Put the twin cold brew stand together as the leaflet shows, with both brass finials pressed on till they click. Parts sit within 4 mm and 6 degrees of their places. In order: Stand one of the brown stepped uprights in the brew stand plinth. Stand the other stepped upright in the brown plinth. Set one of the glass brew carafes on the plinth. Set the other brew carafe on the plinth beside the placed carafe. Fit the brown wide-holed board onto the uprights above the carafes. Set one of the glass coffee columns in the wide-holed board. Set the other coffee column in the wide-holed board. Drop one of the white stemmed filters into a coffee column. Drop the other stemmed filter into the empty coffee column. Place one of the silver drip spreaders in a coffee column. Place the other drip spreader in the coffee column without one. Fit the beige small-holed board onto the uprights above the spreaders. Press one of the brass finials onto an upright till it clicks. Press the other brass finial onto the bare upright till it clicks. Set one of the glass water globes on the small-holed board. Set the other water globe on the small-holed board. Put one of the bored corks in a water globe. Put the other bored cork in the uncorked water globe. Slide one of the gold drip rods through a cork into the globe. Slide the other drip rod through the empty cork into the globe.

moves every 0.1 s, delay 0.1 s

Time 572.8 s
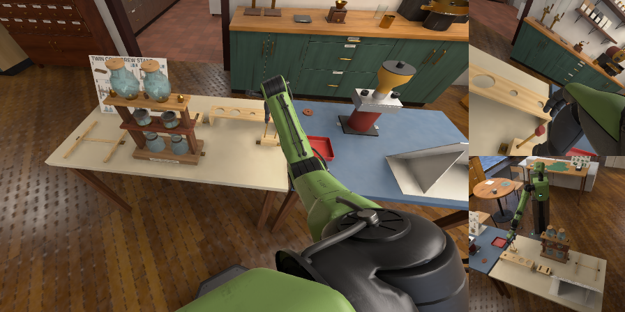C552 R537628404502600505535495594049t515514624i524578625m506578625r490541566e551606312 E475552

R499509500t500509500i500495500m500495500
R499504500500499500500t500502500i500495500m500495500
Rt500503500
R500500500500500500500t501503500
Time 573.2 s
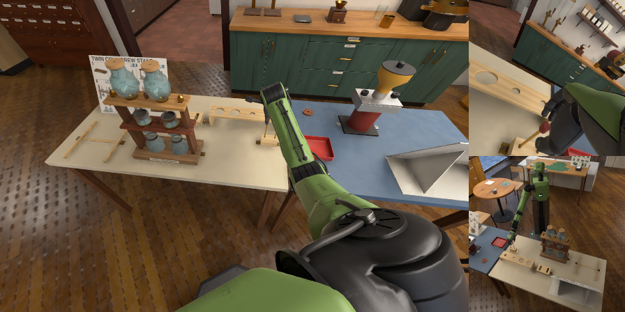C552 R537630404502600506533494594036t515521624i524571625m506571625r490541566e551608311 E475552

Rt500504500i497494500m498494500r500500499
Rt501513500i497492501m498491502
Rt501512500i498492500m498490501
Ri499492500m499489500
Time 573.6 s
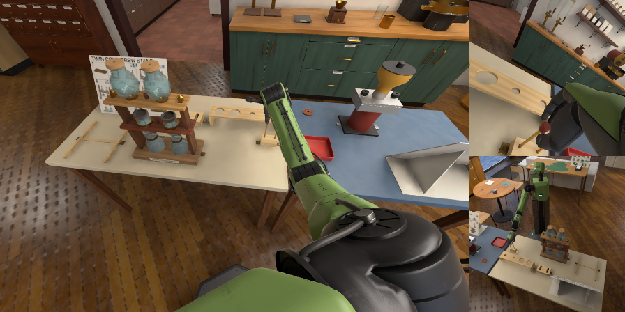C552 R537630404502600506534494594017t516531625i521563626m504563627r490541565e551608311 E475552

hold
Rt500502500i500496500m500496499
Rt500504499i500494498
Rt500506498i500493497m501499498
